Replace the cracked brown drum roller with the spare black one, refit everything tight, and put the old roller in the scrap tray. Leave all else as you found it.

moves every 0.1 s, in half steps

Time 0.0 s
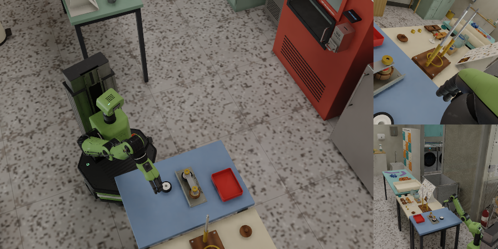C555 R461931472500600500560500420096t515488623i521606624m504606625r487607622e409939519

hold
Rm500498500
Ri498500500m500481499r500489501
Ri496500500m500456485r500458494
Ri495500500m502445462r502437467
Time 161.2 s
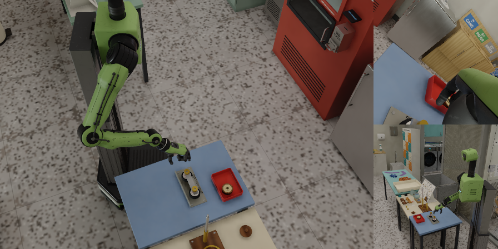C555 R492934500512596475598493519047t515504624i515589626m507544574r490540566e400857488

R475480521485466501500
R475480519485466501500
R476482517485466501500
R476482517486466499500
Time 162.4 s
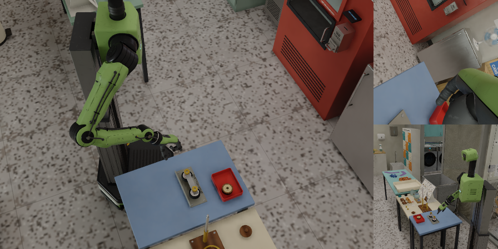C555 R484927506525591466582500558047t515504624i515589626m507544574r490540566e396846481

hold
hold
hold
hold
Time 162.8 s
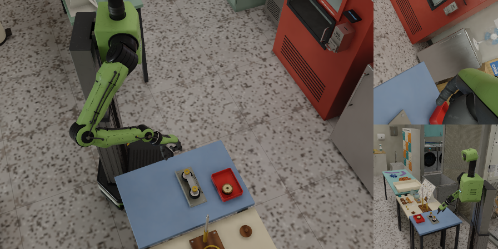C555 R484927506524591466582500558047t515504624i515589626m507544574r490540566e396846481

done
